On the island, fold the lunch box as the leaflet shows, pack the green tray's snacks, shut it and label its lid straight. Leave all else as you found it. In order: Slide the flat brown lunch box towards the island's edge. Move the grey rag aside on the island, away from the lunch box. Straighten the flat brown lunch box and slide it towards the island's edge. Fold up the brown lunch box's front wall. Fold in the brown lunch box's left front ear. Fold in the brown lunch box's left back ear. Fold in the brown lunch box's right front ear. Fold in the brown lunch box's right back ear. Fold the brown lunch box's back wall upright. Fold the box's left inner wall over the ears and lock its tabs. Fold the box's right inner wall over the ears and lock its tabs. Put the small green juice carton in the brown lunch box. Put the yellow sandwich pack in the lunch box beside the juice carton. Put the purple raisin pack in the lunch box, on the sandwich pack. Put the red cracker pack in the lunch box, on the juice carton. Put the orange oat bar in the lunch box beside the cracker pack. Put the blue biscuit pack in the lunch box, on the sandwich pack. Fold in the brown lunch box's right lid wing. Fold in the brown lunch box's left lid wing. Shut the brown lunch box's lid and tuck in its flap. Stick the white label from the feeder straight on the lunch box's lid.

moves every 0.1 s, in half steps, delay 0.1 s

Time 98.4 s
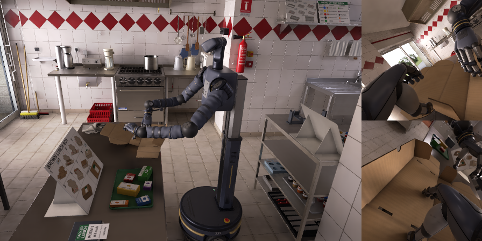C523 R446713696498600498498498400096t516491622i521606624m504606625r487607622l472604602e507667766 L421692647464579549547561436061t515491624i521415626m504415625r487414622l473412609e517651577

R502522506 L506490498490500492500
R502520506 L517476500478500486500
Rm500493503 L531476505472496481500e472394453
R502518506t499498501 L541488513472494478500e465382468
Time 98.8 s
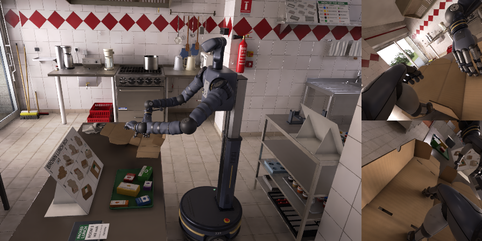C523 R446713696499600498498498400096t516492622i521606624m504606625r487607622l472604602e507667766 L425689647471588538552548429061t515491624i521415626m504415625r487414622l473412609e514637570

R502516506t499497501 L539494517479494483500e464388486
L533500519486494488500e460398506
R502516506t499499500 L533506526489496488500
L532508524489496488500
